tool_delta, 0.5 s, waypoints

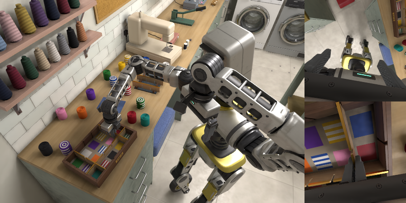R -200 945 687, 0 100 0, 49 0 87, 3. L 134 511 411, 0 100 0, -48 0 88, 110. Base. Camera 993, 1 71 70, 100 -1 0

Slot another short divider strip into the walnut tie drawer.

R500500511500500500497 L500500500 B500500500
